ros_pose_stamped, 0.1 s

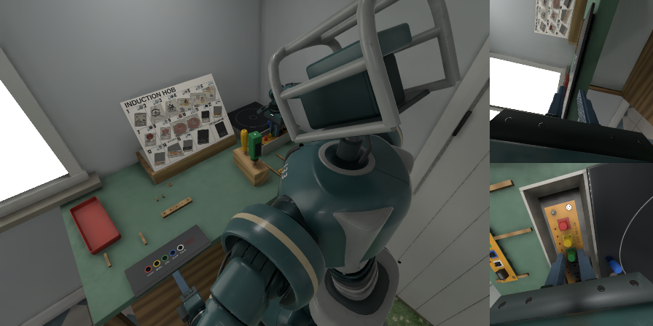R 493 -444 808, 1 0 -100, 99 -17 1, 24. L 312 299 750, 99 -17 0, 0 0 -100, 24. Base. Camera -60 383 1488, 50 -55 -67, -75 -66 -3
right_pose: {position: {x: 0.4929, y: -0.4444, z: 0.8079}, orientation: {x: 0.765, y: 0.644, z: 0.006, w: 0.002}}
right_gripper: {position: 0.0238}
left_pose: {position: {x: 0.3115, y: 0.2990, z: 0.7496}, orientation: {x: -0.454, y: 0.540, z: -0.543, w: 0.455}}
left_gripper: {position: 0.0241}
base: {forward: 0.0000, left: 0.0000, turn_left: 0.000}

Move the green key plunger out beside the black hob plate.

right_pose: {position: {x: 0.4930, y: -0.4447, z: 0.8080}, orientation: {x: 0.765, y: 0.643, z: 0.006, w: 0.002}}
right_gripper: {position: 0.0000}
left_pose: {position: {x: 0.3116, y: 0.2988, z: 0.7498}, orientation: {x: -0.454, y: 0.540, z: -0.543, w: 0.456}}
base: {forward: 0.0001, left: 0.0001, turn_left: 0.000}
